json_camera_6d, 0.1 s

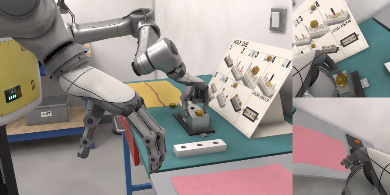R -42 87 472, 4 95 31, 96 5 -28, 104, tips 9 -10 133, 25 112 135, 7 113 135, -11 113 131. L 164 47 989, 4 95 31, -90 17 -40, 30, tips 14 -20 134, 16 -87 136, 7 -47 80, -11 -43 71. Base. Camera 1278, -4 -95 -31
{"right": {"position": [-0.042, 0.087, 0.472], "rotation": [0.283, -0.309, 0.908, 0.958, 0.047, -0.283], "gripper": 0.104, "thumb": [0.009, -0.010, 0.133], "index": [0.025, 0.112, 0.135], "middle": [0.007, 0.113, 0.135], "ring": [-0.011, 0.113, 0.131]}, "left": {"position": [0.164, 0.047, 0.989], "rotation": [0.436, 0.263, -0.861, -0.899, 0.169, -0.404], "gripper": 0.030, "thumb": [0.014, -0.020, 0.134], "index": [0.016, -0.087, 0.136], "middle": [0.007, -0.047, 0.080], "ring": [-0.011, -0.043, 0.071]}, "base": [0.000, 0.000, 0.000]}

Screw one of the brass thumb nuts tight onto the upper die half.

{"right": {"position": [-0.042, 0.087, 0.472], "rotation": [0.283, -0.309, 0.908, 0.958, 0.046, -0.283], "gripper": 0.104, "thumb": [0.009, -0.010, 0.133], "index": [0.025, 0.112, 0.135], "middle": [0.007, 0.113, 0.135], "ring": [-0.011, 0.113, 0.131]}, "left": {"position": [0.163, 0.050, 0.981], "rotation": [0.430, 0.262, -0.864, -0.902, 0.166, -0.399], "gripper": 0.015, "thumb": [0.014, -0.020, 0.134], "index": [0.018, -0.075, 0.135], "middle": [0.007, -0.047, 0.080], "ring": [-0.011, -0.043, 0.071]}, "base": [0.000, 0.000, 0.000]}
